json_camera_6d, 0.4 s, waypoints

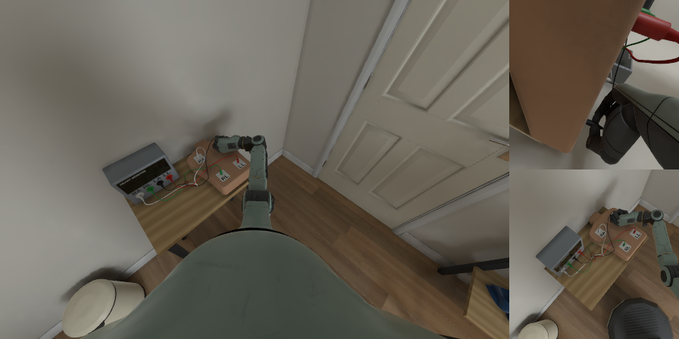R -200 -168 967, -52 -48 71, -84 41 -34, 0, tips 21 45 128, 24 67 131, 8 54 75, -14 52 67. Base. Camera 773, 0 -60 -80
{"arm": {"position": [-0.200, -0.168, 0.967], "rotation": [0.131, 0.775, 0.618, -0.844, 0.414, -0.340], "gripper": 0.000, "thumb": [0.021, 0.045, 0.128], "index": [0.024, 0.067, 0.131], "middle": [0.008, 0.054, 0.075], "ring": [-0.014, 0.052, 0.067]}, "base": [0.000, 0.000, 0.000]}

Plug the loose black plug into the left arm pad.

{"arm": {"position": [-0.199, -0.157, 0.977], "rotation": [0.133, 0.779, 0.613, -0.844, 0.413, -0.341], "gripper": 0.000, "thumb": [0.028, 0.070, 0.112], "index": [0.030, 0.044, 0.114], "middle": [0.008, 0.054, 0.075], "ring": [-0.014, 0.052, 0.067]}, "base": [0.000, 0.000, 0.000]}
